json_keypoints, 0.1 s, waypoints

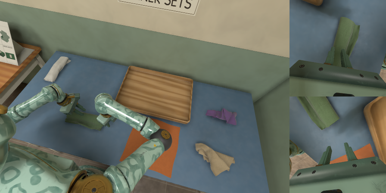R 403 -124 103, 0 0 -100, 94 -34 0, 41. L 429 73 66, 5 -43 -90, -100 -9 -1, 20. Base. Camera 136 -342 874, 53 8 -85, 24 -97 5
{"right": {"points": [402.6, -124.0, 223.2, 374.1, -113.7, 103.1, 431.6, -134.6, 103.2]}, "left": {"points": [423.1, 124.9, 174.7, 409.1, 71.6, 66.2, 449.2, 75.3, 66.7]}, "base": [0.0, 0.0, 0.000]}

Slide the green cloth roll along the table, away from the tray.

{"right": {"points": [402.1, -122.8, 223.2, 373.7, -113.1, 103.0, 431.4, -133.4, 103.4]}, "left": {"points": [423.8, 125.0, 172.2, 411.0, 71.8, 63.8, 448.2, 75.1, 64.2]}, "base": [0.0, 0.5, 0.000]}
